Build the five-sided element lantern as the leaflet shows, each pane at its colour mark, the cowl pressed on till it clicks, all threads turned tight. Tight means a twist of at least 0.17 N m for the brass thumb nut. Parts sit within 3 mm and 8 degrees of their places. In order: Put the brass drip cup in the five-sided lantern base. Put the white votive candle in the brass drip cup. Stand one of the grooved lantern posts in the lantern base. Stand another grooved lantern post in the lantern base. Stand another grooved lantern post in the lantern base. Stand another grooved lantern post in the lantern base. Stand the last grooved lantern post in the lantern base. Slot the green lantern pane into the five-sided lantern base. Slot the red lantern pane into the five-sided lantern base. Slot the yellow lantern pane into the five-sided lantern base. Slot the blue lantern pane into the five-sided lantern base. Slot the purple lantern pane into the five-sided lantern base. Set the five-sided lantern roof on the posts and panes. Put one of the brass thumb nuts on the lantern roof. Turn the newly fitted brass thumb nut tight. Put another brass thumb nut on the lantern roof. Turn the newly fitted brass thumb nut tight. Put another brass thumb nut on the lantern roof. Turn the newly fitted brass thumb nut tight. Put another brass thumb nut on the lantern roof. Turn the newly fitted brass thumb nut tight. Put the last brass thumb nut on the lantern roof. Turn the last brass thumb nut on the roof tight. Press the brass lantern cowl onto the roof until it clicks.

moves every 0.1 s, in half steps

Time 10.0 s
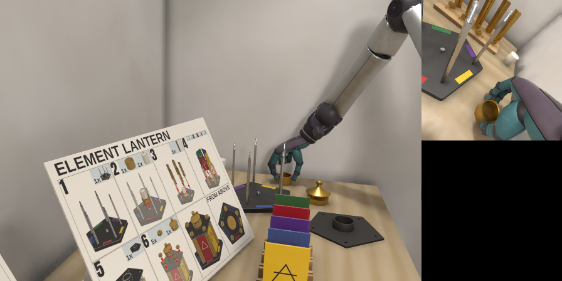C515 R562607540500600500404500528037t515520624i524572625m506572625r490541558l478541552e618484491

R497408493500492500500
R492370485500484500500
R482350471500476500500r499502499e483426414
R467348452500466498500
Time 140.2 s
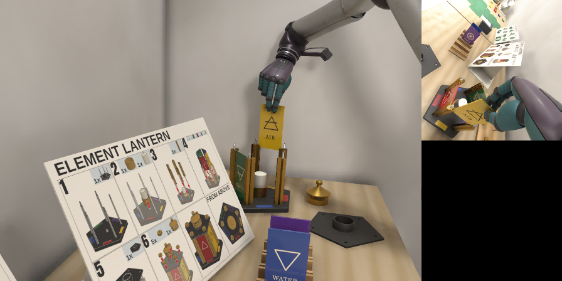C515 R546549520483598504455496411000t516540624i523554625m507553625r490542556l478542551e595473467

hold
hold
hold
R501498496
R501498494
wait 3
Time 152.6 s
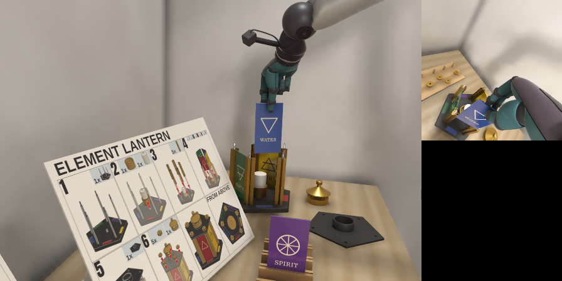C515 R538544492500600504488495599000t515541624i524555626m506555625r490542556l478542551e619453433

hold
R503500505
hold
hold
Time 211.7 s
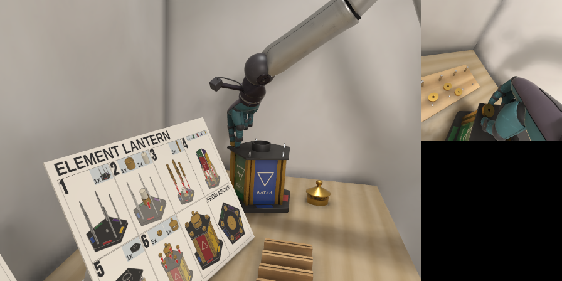C515 R520572512500600500476500597015t514526624i518568625m507545570r490542562l478541556e594467455

Rt486504500i513496500
Rt488507500i511494500
Rt495508500i505493499
Rt503509500i498491499
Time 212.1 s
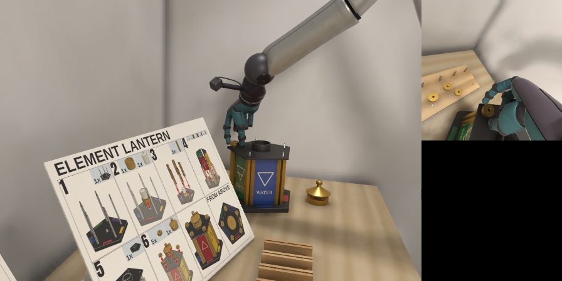C515 R520572512500600500476500597004t502533624i530561625m507545570r490542562l478541556e594467455

Rt507510499i494490498
Rt508507500
Rt508506499
Rt508506499i495492497
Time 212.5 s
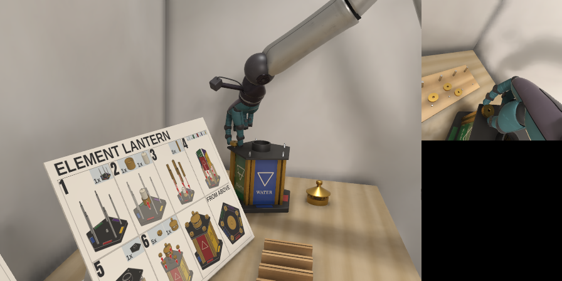C515 R520572512500600500476500597003t504535624i528560626m507545570r490542562l478541556e594467455

Rt509506498
Rt510506498i494492496
Rt511507497i494492496
Rt511508497i494491496
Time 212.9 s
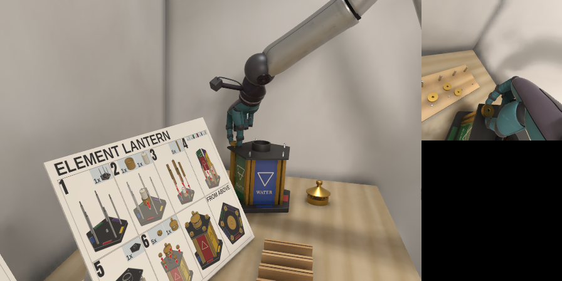C515 R520572512500600500476500597008t510531624i521564625m507545570r490542562l478541556e594467455

Ri495490497
Rt508510497
Rt504500500i497499500
Rt502497500i498502500
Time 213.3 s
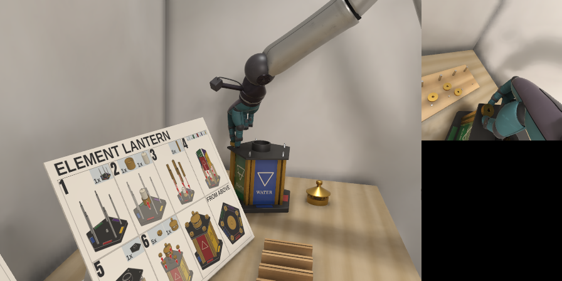C515 R520572512500600500476500597011t516529624i516565626m507545570r490542562l478541556e594467455

Rt502496500i499503500
Rt499497500i502502500
Rt492499500i507500500
Rt487503500i512497500
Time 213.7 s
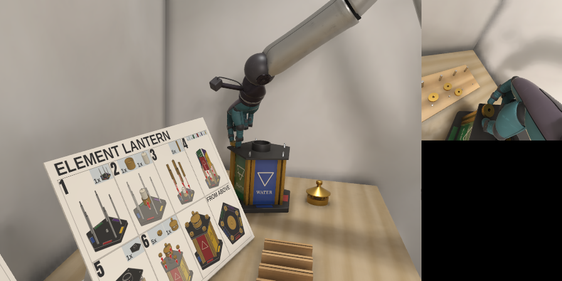C515 R520572512500600500476500597015t511526624i520567626m507545570r490542562l478541556e594467455

Rt487506500i513495500
Rt492507500i507494499
Rt500508499i501492498
Rt506510499i496490498
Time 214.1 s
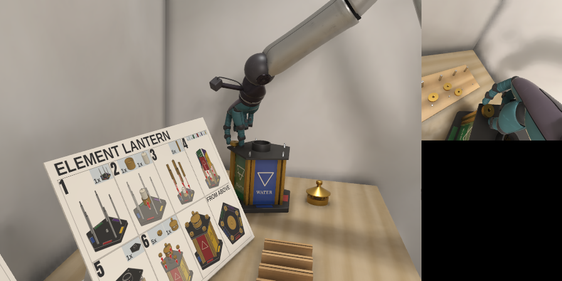C515 R520572512500600500476500597003t503534624i530560625m507545570r490542562l478541556e594467455

Rt507510498i494489497
Rt508506500i495492498
R502500498t508506499i495492497
Rt509506499i495492497
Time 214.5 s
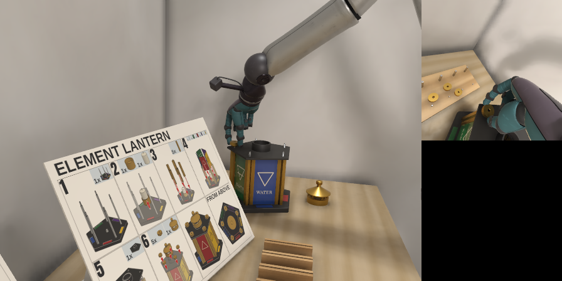C515 R520572512500600500476500597003t505534624i527561626m507545570r490542562l478541556e594467455

Rt509506498i494492497
Rt510507498i493492497
Rt511507497i494491496
Rt510509497i495490496
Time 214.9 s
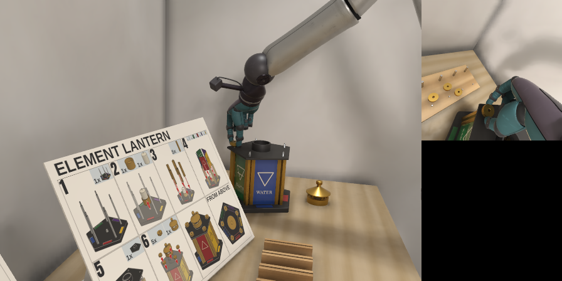C515 R520572512500600500476500597009t511530624i520564626m507545570r490542562l478541556e594467455

Rt509510497i496490497
hold
Rt502499500i498500500
Rt501496500i499503500
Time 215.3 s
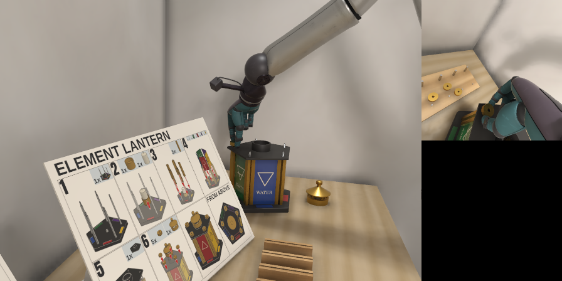C515 R520572512500600500476500597010t516530624i515565626m507545570r490542562l478541556e594467455

Rt500496500i500503500
Rt496498499i505502499
Rt490501500i511499500
Rt486505500i513495500
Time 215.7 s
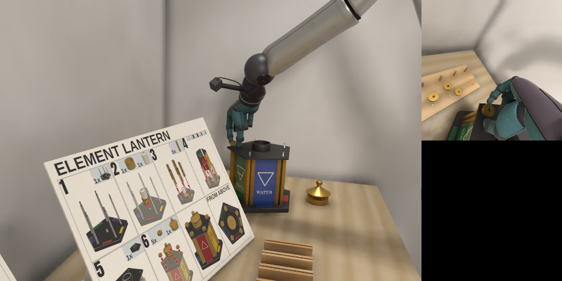C515 R520572511500600500476500597014t511526624i521567625m507545570r490542562l478541556e594467455

Rt489507500i510493500
Rt496508499i503493499
Rt504509499i498491498
Rt508510499i495489497
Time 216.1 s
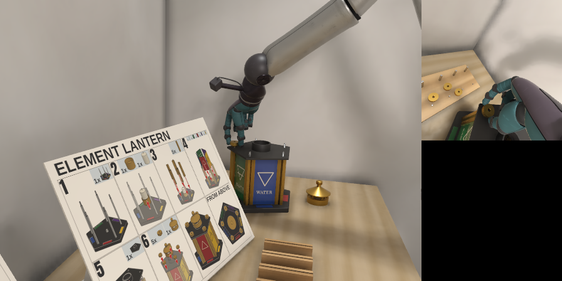C515 R520572512500600500476500597002t503535624i529560625m507545570r490542562l478541556e594467455

Rt509506500i495491498
Ri495492498
Rt508506499i494492497
Rt509506498
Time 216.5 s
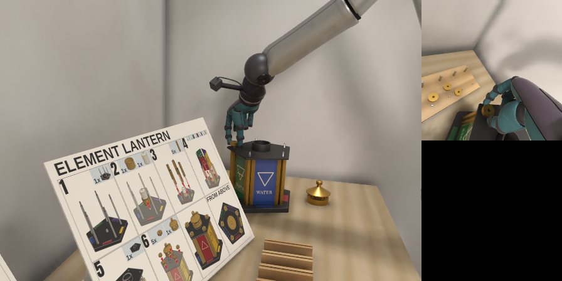C515 R520572512500600500476500597004t506534624i526561626m507545570r490542562l478541556e594467455

Rt510506498i494492497
Rt510507497i493492496
Rt510508497i493491496
Rt509509497
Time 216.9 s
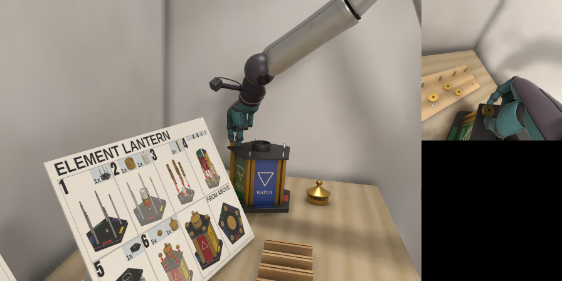C515 R520572512500600500476500597009t512531624i519564625m507545570r490542562l478541556e594467455

Rt508510497i498489497
Rt503500500i498499500
Rt502497500i498502500
Rt501496500i499503500
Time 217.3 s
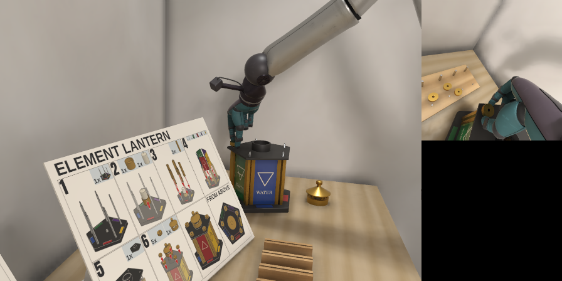C515 R520572512500600500476500597012t516528624i515566626m507545570r490542562l478541556e594467455

Rt498497500i503502500
Rt492500500i509500500
Rt487504500i513497500
Rt487506500i512494500
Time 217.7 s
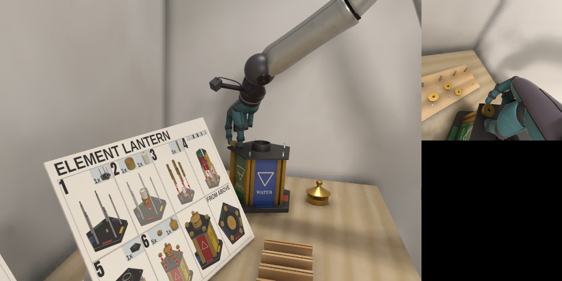C515 R520572511500600500476500597012t506528624i526566626m507545570r490542562l478541556e594467455

Rt493507499i506493499
Rt501509499i499492498
Rt507510499i495490498
Rt507509499i494489497
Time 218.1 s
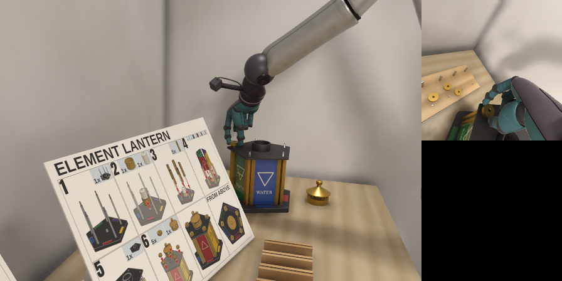C515 R520572512500600500476500597002t504535624i529560625m507545570r490542562l478541556e594467455

Rt508506500i495492498
Rt508505499i495492497
Rt509505499i494492497
Rt510506498i494492497
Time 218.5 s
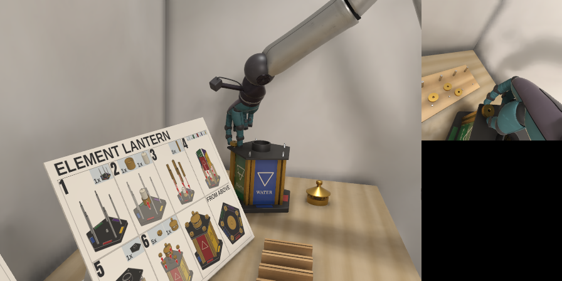C515 R520572512500600500476500597005t506533624i525562626m507545570r490542562l478541556e594467455

Rt510507498i494492497
Rt510508497i495491496
Rt509509497i495490496
Rt508510497
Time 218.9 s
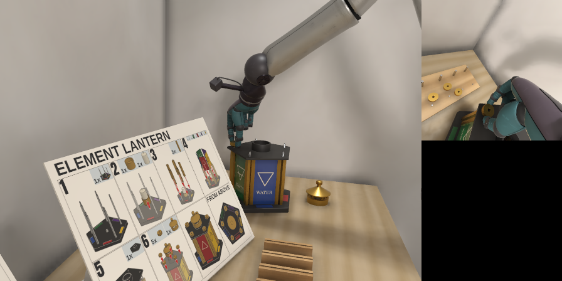C515 R520572512500600500476500597009t514530624i518564625m507545570r490542562l478541556e594467455

Ri498489497
Rt502498500i498501500
Rt501496500i499504500
Rt499496499i501503499
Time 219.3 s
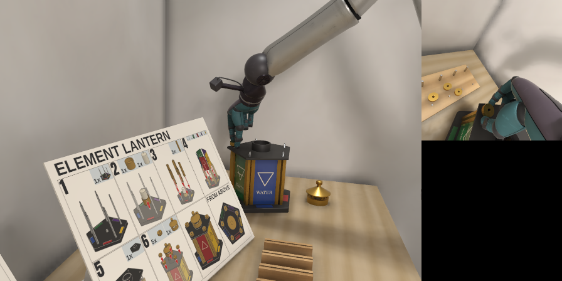C515 R520572512500600500476500597014t517527624i515567625m507545570r490542562l478541556e594467455

Rt494498499i506501499
Rt488502500i511498500
Rt486506500i513495500
Rt491507500i509493500
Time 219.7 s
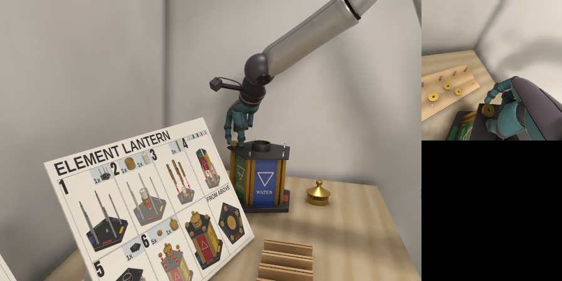C515 R520572512500600500476500597010t503530624i529564625m507545570r490542562l478541556e594467455

Rt498508499i502492499
Rt505510499i496491498
Rt507510499i494490498
Rt508506500i495492498
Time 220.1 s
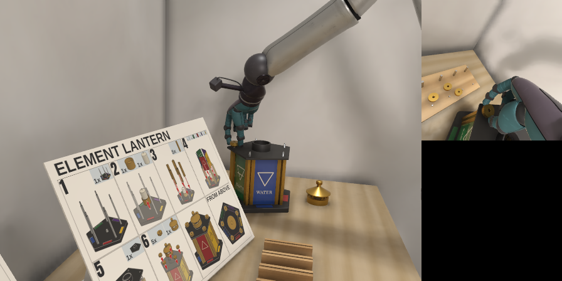C515 R520572512500600500476500597001t503536624i528560625m507545570r490542562l478541556e594467455

Ri495492498
Rt509505499i495492497
Rt509506498i494492497
Rt510506498i494492497
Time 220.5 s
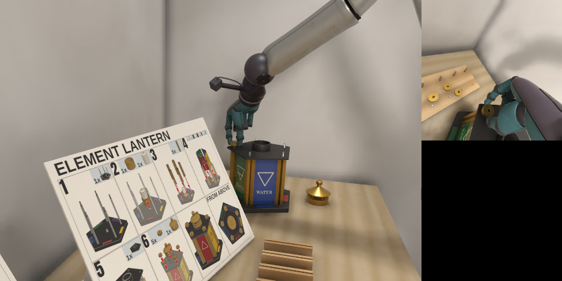C515 R520572512500600500476500597006t507533624i524562626m507545570r490542562l478541556e594467455

Rt510507497i494491496
Rt510509497i495490496
Ri496490496
Rt507510497i498489497
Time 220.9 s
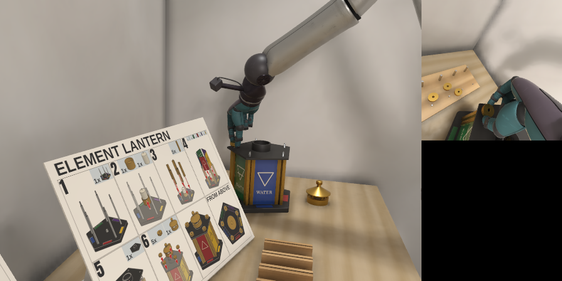C515 R520572512500600500476500597009t515530624i517564625m507545570r490542562l478541556e594467455

Rt502499500i498500500
Rt501496500i499503500
Rt500496500
Rt497497500i504502500
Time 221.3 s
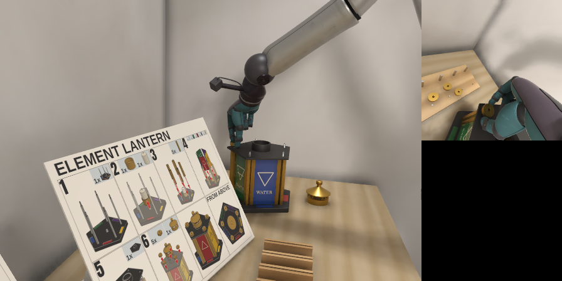C515 R520572512500600500476500597014t517527624i515567625m507545570r490542562l478541556e594467455

Rt490501500i509499500
Rt486504500i513496500
Rt487507499i511494499
Rt495507499i505493499
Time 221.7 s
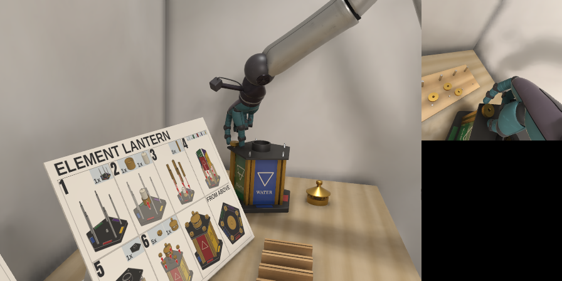C515 R520572512500600500476500597008t501531624i530563625m507545570r490542562l478541556e594467455

Rt503509499i498491498
Rt508510499i495490498
Rt509507500i495491498
Ri495492498
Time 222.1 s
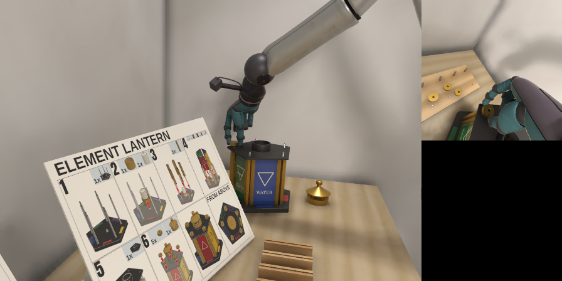C515 R520572512500600500476500597002t504535624i528560625m507545570r490542562l478541556e594467455

Rt508506499i494492497
Rt509506499i494492497
Rt509506498i494492497
Rt510507497i494491496
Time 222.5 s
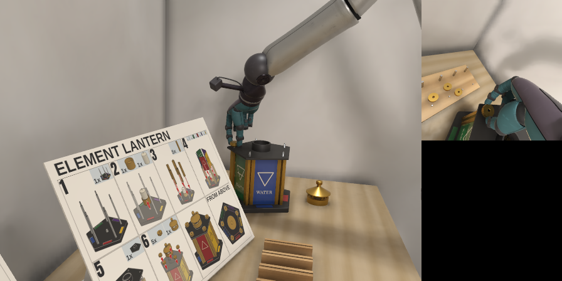C515 R520572512500600500476500597007t508532625i523563626m507545570r490542562l478541556e594467455

Rt510508497i494491496
Rt509509497i495490496
Rt507510497i497489497
Rt503500500i498499500
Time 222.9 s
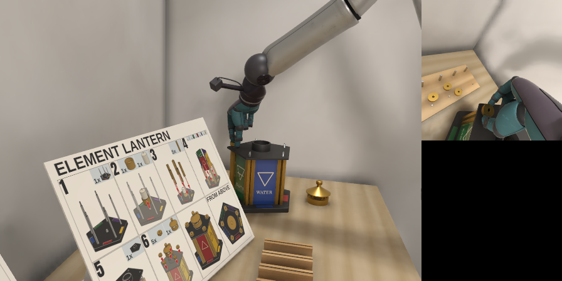C515 R520572512500600500476500597009t516530624i516564625m507545570r490542562l478541556e594467455

Rt501497500i499502500
Rt501496500i499503500
Rt499497499i502502499
R502500500t492499500i507500500
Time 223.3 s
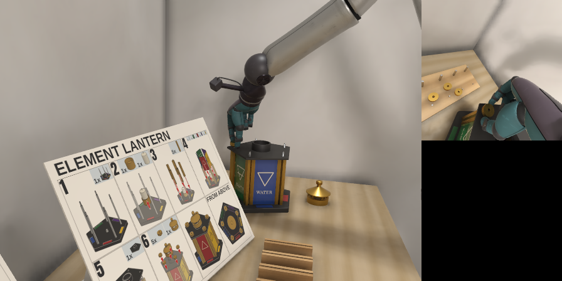C515 R520572512500600500476500597014t517526624i516567625m507545570r490542562l478541556e594467455

Rt487503500i512497500
Rt486506500i512495500
Rt492507500i507494500
Rt500508500i501492499
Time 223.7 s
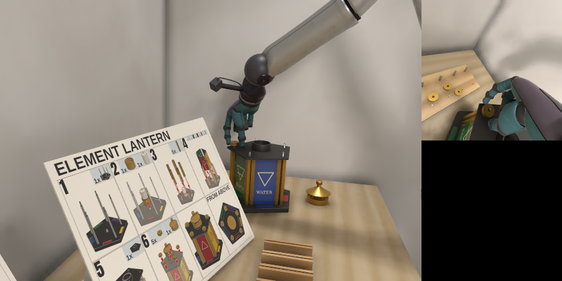C515 R520572512500600500476500597006t501532624i530562625m507545570r490542562l478541556e594467455

Rt506510499i496490498
Rt508510498i494489497
Rt508506499i495492497
Rt508505499i495492497
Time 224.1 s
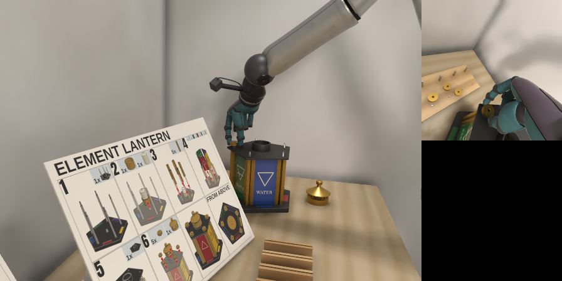C515 R520572512500600500476500597002t504535624i527561626m507545570r490542562l478541556e594467455

Rt509505499i495492497
Rt509506498i494492497
Rt510506498i494492497
Rt510507498i494491497
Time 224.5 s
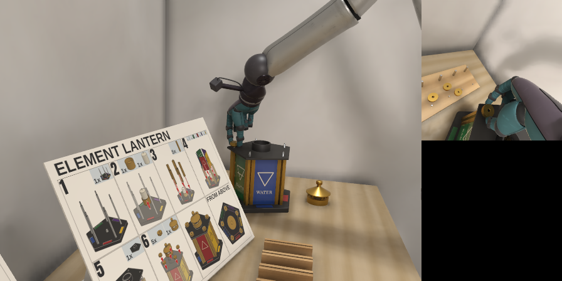C515 R520572512500600500476500597007t509532624i521563626m507545570r490542562l478541556e594467455

Rt510508497i495490496
Rt509510497
Rt508510497i499489497
Rt503499500i498501500
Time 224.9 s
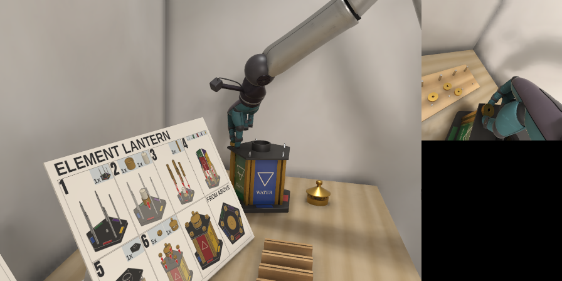C515 R520572512500600500476500597010t516530624i516564625m507545570r490542562l478541556e594467455

Rt502496500i499504500
Rt500496500
Rt495498500i505502500
Rt489501500i510498500
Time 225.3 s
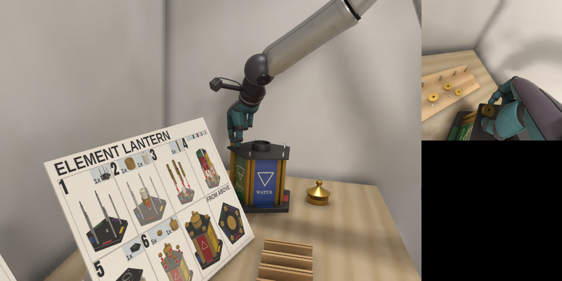C515 R520572512500600500476500597015t514526624i518568625m507545570r490542562l478541556e594467455

Rt486505500i513495500
Rt489507499i510493499
Rt497508499i504493499
Rt504509499i497491498
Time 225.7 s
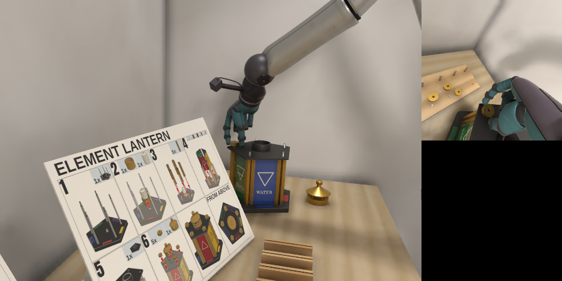C515 R520572512500600500476500597005t501533624i530561625m507545570r490542562l478541556e594467455

Rt507510499i494489498
Rt508507500i494491498
Rt508506500
Rt509506499i495492497
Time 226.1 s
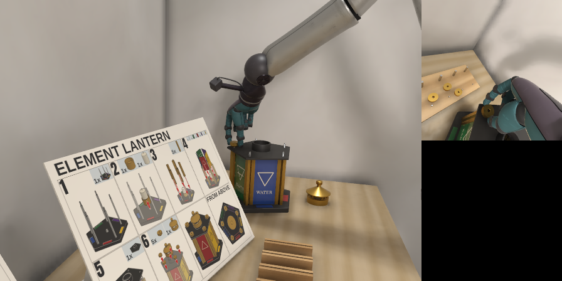C515 R520572512500600500476500597003t504534624i527560626m507545570r490542562l478541556e594467455

Rt510506498i495492496
Rt510506498i494492497
Rt510507498i494491497
Rt510508498i494491497
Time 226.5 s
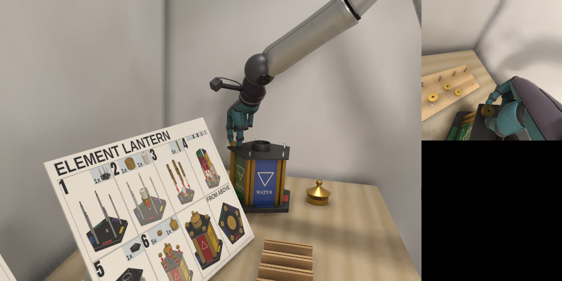C515 R520572512500600500476500597008t510531624i520564626m507545570r490542562l478541556e594467455

Rt510509497
Ri497489497
Rt504500499i498499499
Rt502497499i499502499
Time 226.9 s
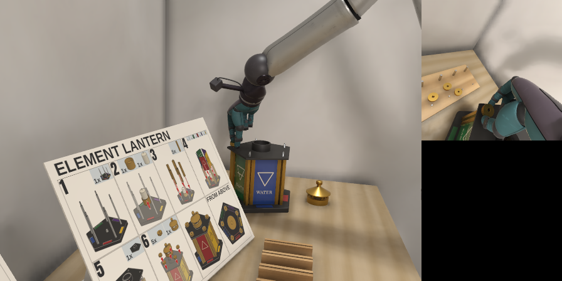C515 R520572512500600500476500597011t516529624i515565625m507545570r490542562l478541556e594467455

Rt501496500i500504500
Rt498497500i503502500
Rt491500500i508500500
Rt486504500i512496500
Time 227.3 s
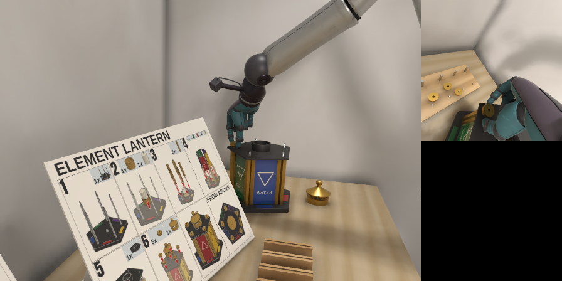C515 R520572512500600500476500597014t511526624i521567625m507545570r490542562l478541556e594467455

Rt487506500i512494500
Rt493507500i506493499
Rt501509500i499492499
Rt507510499i495490498
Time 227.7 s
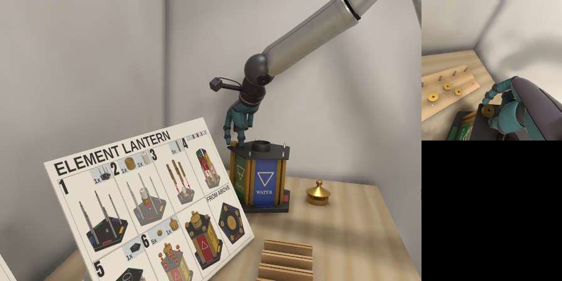C515 R520572512500600500476500597002t502535624i529560625m507545570r490542562l478541556e594467455

Rt508510498i495489497
Rt508506499i495492497
Rt509505499
Rt509505499i494492497
